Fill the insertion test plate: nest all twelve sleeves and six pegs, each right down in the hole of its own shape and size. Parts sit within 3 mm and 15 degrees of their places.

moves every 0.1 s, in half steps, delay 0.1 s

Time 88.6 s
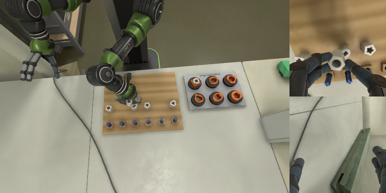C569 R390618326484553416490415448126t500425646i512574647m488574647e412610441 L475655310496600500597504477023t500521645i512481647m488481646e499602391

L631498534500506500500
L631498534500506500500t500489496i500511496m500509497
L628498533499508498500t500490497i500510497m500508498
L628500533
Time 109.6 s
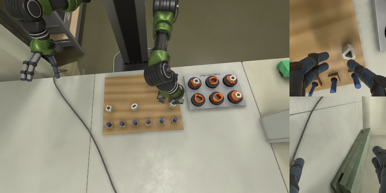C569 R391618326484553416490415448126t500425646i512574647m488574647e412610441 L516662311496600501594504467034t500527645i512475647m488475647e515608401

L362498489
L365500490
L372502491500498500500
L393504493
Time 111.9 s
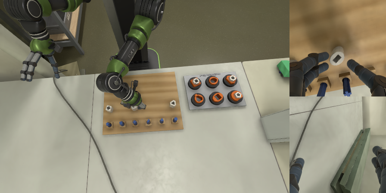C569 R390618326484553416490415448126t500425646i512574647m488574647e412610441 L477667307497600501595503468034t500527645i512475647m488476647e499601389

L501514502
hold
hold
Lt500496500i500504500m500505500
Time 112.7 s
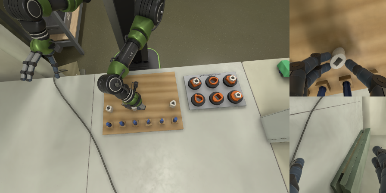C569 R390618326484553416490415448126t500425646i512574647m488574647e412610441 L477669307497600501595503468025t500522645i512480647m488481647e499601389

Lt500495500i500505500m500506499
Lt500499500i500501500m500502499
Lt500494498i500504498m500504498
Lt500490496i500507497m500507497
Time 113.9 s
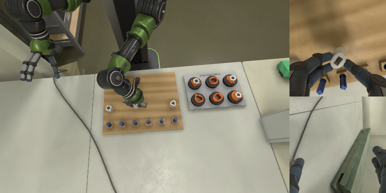C569 R390618326484553416490415448126t500425646i512574647m488574647e412610441 L480660308497600501594503467018t500519645i512482646m488485647e501602391

L622470540500508500500
L630486543500508500500
L631496544502508499500
L631500544502506499500
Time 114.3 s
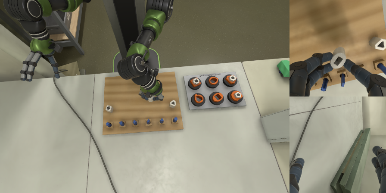C569 R390618326484553416490415448126t500425646i512574647m488574647e412610441 L501654315496600501593504462018t500519645i512482646m488485647e510607401

L630500543500506500500
L630500543499506498500
L631498544499508498500
L631498544499508498500
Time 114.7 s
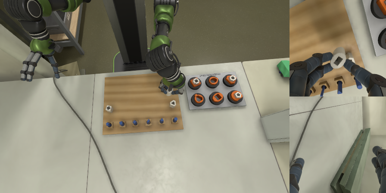C569 R390618326484553416490415448126t500425646i512574647m488574647e412610441 L523654322496600501591504459018t500519645i512482646m488485647e517610412

L633498544499508498500
L630500543499508498500
L630500543
L630500543501506497500
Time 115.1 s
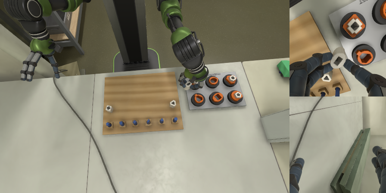C569 R391618326484553416490415448126t500425646i512574647m488574647e412610441 L546654329496600502589504454018t500519645i512482646m488485647e520612420

L630498543499506498500
L629500543499508498500
L621506541500508500500
L607514536
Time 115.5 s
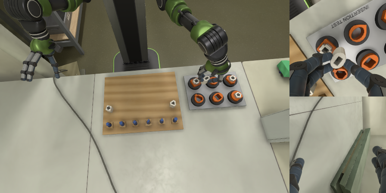C569 R391618326484553416490415448126t500425646i512574647m488574647e412610441 L568655336496600502587504451018t500519645i512482646m488485647e521612423

L578522525499504498500
L548526517
L519520509
hold
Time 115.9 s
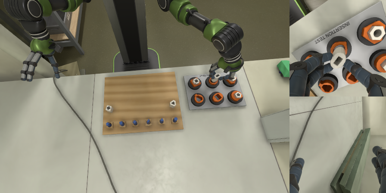C569 R391618326484553416490415448126t500425646i512574647m488574647e412610441 L581659341497600502586504449018t500519645i512482646m488485647e523612422

hold
hold
hold
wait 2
L498498501t500489496i500511496
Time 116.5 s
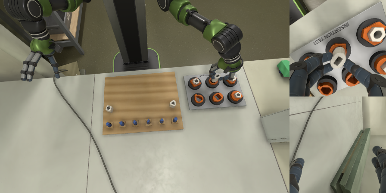C569 R391618326484553416490415448126t500425646i512574647m488574647e412610441 L581659341497600502586503449018t500519645i512482646m488485647e523612422

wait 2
L498500501503506501500
L497502499503512501500
L497504499503516501500
L497504499503516501500
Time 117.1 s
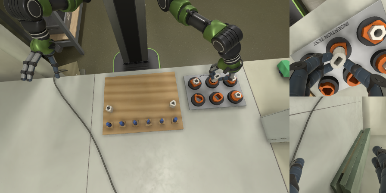C569 R391618326484553416490415448126t500425646i512574647m488574647e412610441 L581660340497600503584504445018t500519645i512482646m488485647e523612422

L496504502503512501500
L496504502
L499506503
L499508503
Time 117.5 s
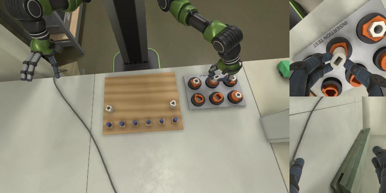C569 R391618326484553416490415448126t500425646i512574647m488574647e412610441 L581661340497600505580505440018t500519645i512482646m488485647e523612422

L499508503
L499510503
L500514500
L500518500
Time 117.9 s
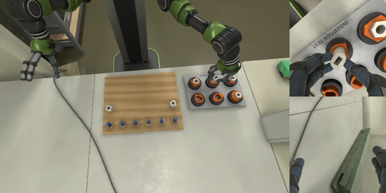C569 R391618326484553416490415448126t500425646i512574647m488574647e412610441 L580663340497600505580505440018t500519645i512482646m488485647e523612422

L501518502
L499518503
L499516503
L499512503
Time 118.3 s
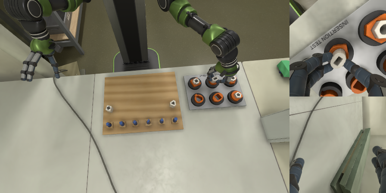C569 R391618326484553416490415448126t500425646i512574647m488574647e412610441 L581666340497600505580505440018t500519645i512482646m488485647e523612422

hold
L500502500
hold
hold
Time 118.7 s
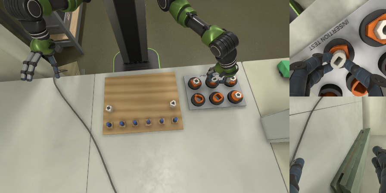C569 R391618326484553416490415448126t500425646i512574647m488574647e412610441 L581667340497600504580505440018t500519645i512482646m488485647e523612422

hold
Lt500494498i500506498m500505498
L499500503t500501500i500501500m500501500
Lt500502500i500499500m500498500
Lt500503500i500497500m500497500
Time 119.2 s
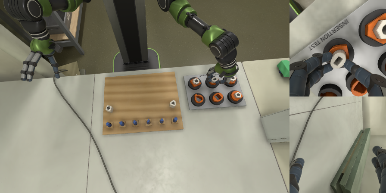C569 R391618326484553416490415448126t500425646i512574647m488574647e412610441 L581667340497600504580505440019t500519645i512482647m488485647e523612422

Lt500503500i500496500m500496500
Lt500506501i500495500m500492500
hold
Lt500502501
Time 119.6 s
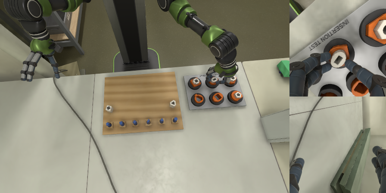C569 R391618326484553416490415448126t500425646i512574647m488574647e412610441 L581668340497600505580505440027t500523645i512478647m488480647e523612422

hold
hold
L500490500
L500476500
L480468496
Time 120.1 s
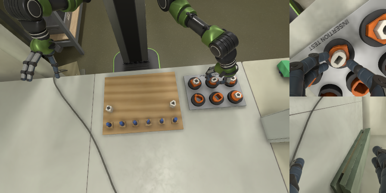C569 R391618326484553416490415448126t500425646i512574647m488574647e412610441 L581667341497600505580506440033t500525646i512476647m488475647e523612422

L447468490
L409476481500498500500t500501500
L384484475
L372492472
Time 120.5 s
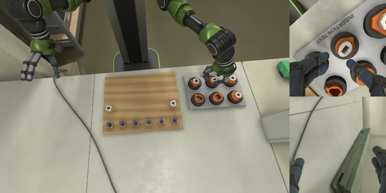C569 R391618326484553416490415448126t500425646i512574647m488574647e412610441 L574662338497600504580505440033t500525646i512476647m488475647e522612423

L367496470498498501500
L367500470
L367500470498498501500
L367500472
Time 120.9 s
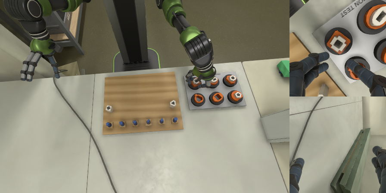C569 R391618326484553416490415448126t500425646i512574647m488574647e412610441 L551661333497600504581504441034t500526646i512476647m488475647e520612425

L367498470
L367498470499498503500
L366498468
L367500470499496503500
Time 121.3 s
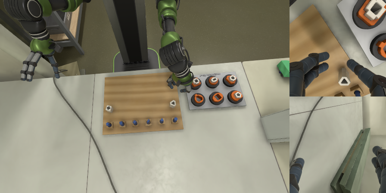C569 R391618326484553416490415448126t500425646i512574647m488574647e412610441 L528661327497600503581504442034t500526646i512476647m488475647e519612422

L367498470
L367498470500498500500
L367498470500498500500
L367498470
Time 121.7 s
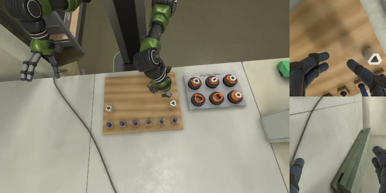C569 R391618326484553416490415448126t500425646i512574647m488574647e412610441 L505661322497600503582504443034t500526646i512476647m488475647e515611413

L367498472
L369498471499498503500
L368498469
L368498469
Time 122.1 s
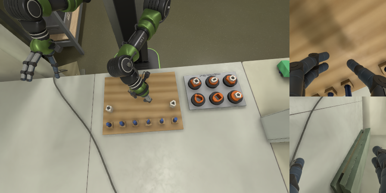C569 R390618326484553416490415448126t500425646i512574647m488574647e412610441 L482661316498600503583504444034t500526646i512476647m488475647e506607403

L367498470498498501500
L372500472
L379500473
L399502479500498500500
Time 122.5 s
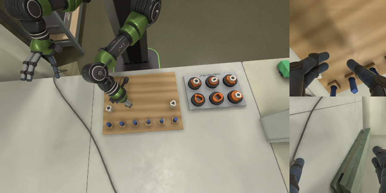C569 R390618326484553416490415448126t500425646i512574647m488574647e412610441 L459662310497600502583503445034t500526646i512476647m488475647e494600391

L426504484
L456504492
L480502496
L494500501499500503500
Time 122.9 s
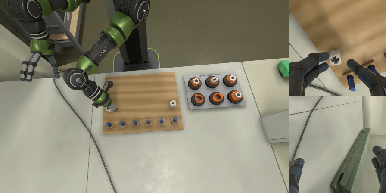C569 R390618326484553416490415448126t500425646i512574647m488574647e412610441 L445663307498600502584503446034t500526646i512476647m488475647e483592383

hold
hold
hold
hold
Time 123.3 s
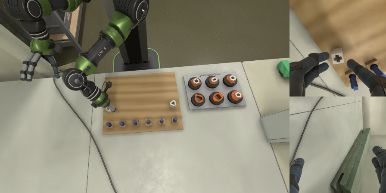C569 R390618326484553416490415448126t500425646i512574647m488574647e412610441 L444663306497600502584504446034t500526646i512476647m488475647e483591383

hold
L504500503
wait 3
L502506504
L504514503
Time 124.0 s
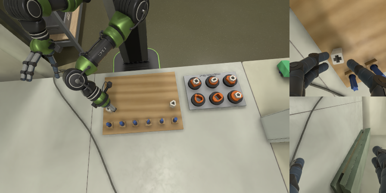C569 R390618326484553416490415448126t500425646i512574647m488574647e412610441 L444663307497600502584504446034t500526646i512476647m488475647e483591383

L504520503
L503522501
L501524502
L501522502
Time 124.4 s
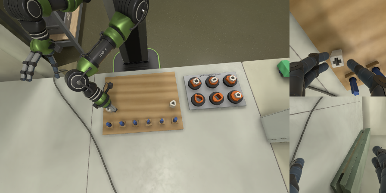C569 R390618326484553416490415448126t500425646i512574647m488574647e412610441 L444666307497600502584504446034t500526646i512476647m488475647e483591382

hold
L501506502
hold
Lt500494500i500505500m500505500
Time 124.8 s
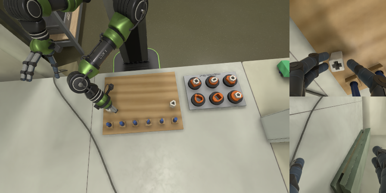C569 R390618326484553416490415448126t500425646i512574647m488574647e412610441 L444669307497600502584504446034t500526646i512476647m488475647e482590382

Lm500506500
Lt500494500i500505500m500506500
Lt500494500i500505500m500506500
Lt500496500i500505500m500506500
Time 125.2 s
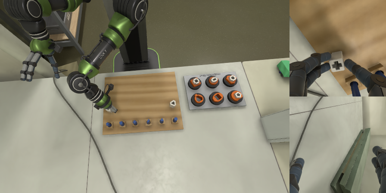C569 R390618326484553416490415448126t500425646i512574647m488574647e412610441 L444669307497600502584504446024t500521646i512480647m488480647e482590381

Lt500499499i500502499m500501499
Lt500493498i500503499m500505498
Lt500488495i500506497m500509496
L503496501t500485494i500509497m500512496
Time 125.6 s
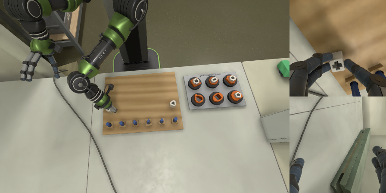C569 R390618326484553416490415448126t500425646i512574647m488574647e412610441 L444669307497600502584504446021t500520646i512482647m488481647e482590381

L503484501500498500500m500513495
L505470502i500506498m500514495
L520448504500492500500m500515495
L540432505500488500500
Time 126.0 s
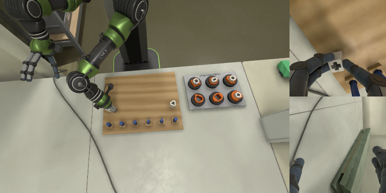C569 R390618326484553416490415448126t500425646i512574647m488574647e412610441 L444667307497600502584504446017t500517645i512485646m488480647e482591382

L572434508500482500500
L602450510500480500500
L623474513500478500500
L632488513499478498500
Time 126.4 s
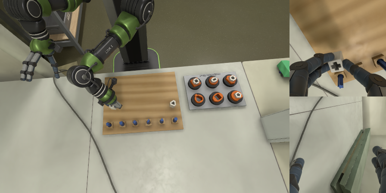C569 R390618326484553416490415448126t500425646i512574647m488574647e412610441 L454657308497600501589504454017t500517645i512485646m488480647e489596386

L632496513501478497500
L632498513501478497500
L632498513502478499500
L632500513500478500500
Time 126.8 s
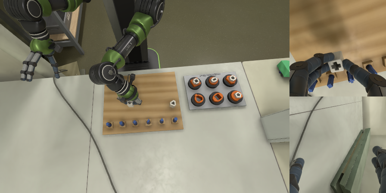C569 R390618326484553416490415448126t500425646i512574647m488574647e412610441 L477656310497600501594503466017t500517645i512485646m488480647e500603392

L632500513500478500500
L632500513499478498500
L632498513499480498500
L631498511499480498500
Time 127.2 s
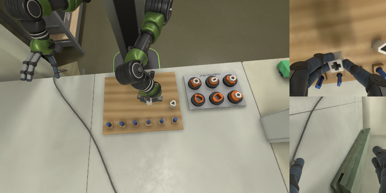C569 R390618326484553416490415448126t500425646i512574647m488574647e412610441 L499656312496600501598504479017t500517645i512485646m488480647e509606398

L631498511499478498500
L630500514499478498500
L630500514500478500500
L630498514500478500500
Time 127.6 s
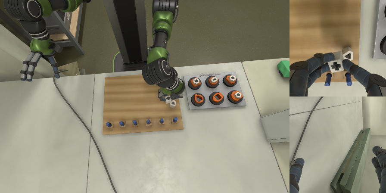C569 R390618326484553416490415448126t500425646i512574647m488574647e412610441 L522656314496600500600504491017t500517645i512485646m488480647e516608401

L631498511500478500500
L629498512501478497500
L630498514501478497500
L629498512499478498500
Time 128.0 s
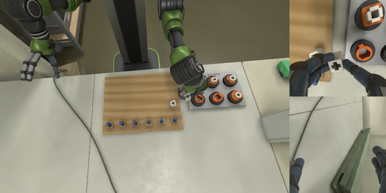C569 R391618326484553416490415448126t500425646i512574647m488574647e412610441 L544656316496600500600504504017t500517645i512485646m488480647e521608401

L632500513499480498500t500489496i500504499m500516494
L629500512499480498500
L620504512499480498500
L607508512500482500500
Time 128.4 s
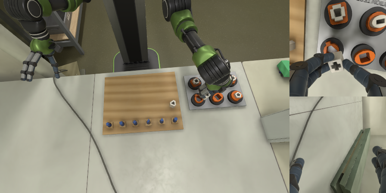C569 R391618326484553416490415448126t500425646i512574647m488574647e412610441 L567656318496600499599504517017t500517645i512485646m488481647e528606398

L578516510500486500500
L547518507
L521514503499496498500
L508506503
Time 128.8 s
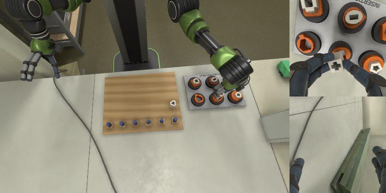C569 R391618326484553416490415448126t500425646i512574647m488574647e412610441 L582659319496600499597504525017t500517645i512485646m488481647e533604395

hold
hold
hold
hold
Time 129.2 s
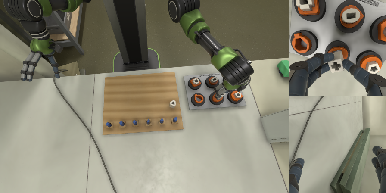C569 R391618326484553416490415448126t500425646i512574647m488574647e412610441 L583660319496600499596504526017t500517645i512485646m488481647e534604395

hold
L497498499
hold
L497498499
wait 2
L500502504497504504500
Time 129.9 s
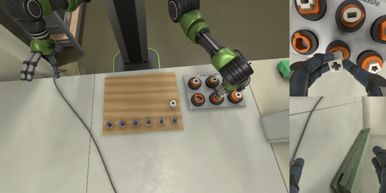C569 R391618326484553416490415448126t500425646i512574647m488574647e412610441 L583660319497600499596504526017t500517645i512485646m488481647e534604395

L502506504494508505500
L503508505494508505500
L501508502495504504500
L499508503
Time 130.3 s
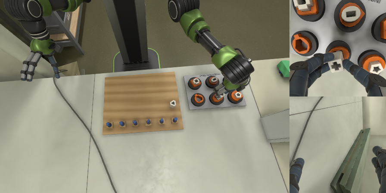C569 R391618326484553416490415448126t500425646i512574647m488574647e412610441 L583661319494600496597507522017t500517645i512485646m488481647e534605396

L499508503
L499510503
L499514503
L499520503
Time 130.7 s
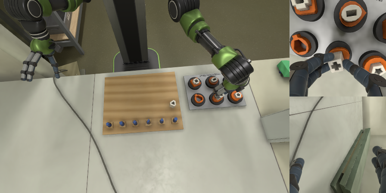C569 R391618326484553416490415448126t500425646i512574647m488574647e412610441 L583663319493600496597508522017t500517645i512485646m488481647e534605396

L498522501
L500520500t500490497m500517494
L500516500
hold
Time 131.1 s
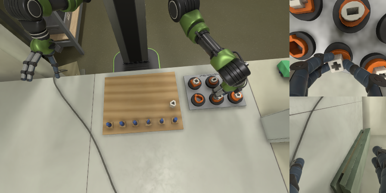C569 R391618326484553416490415448126t500425646i512574647m488574647e412610441 L583666319493600496597508522017t500517645i512485646m488481647e534605396

hold
L499500503
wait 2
Lt500494498i500502499m500508497
Lt500501500i500501500m500501500
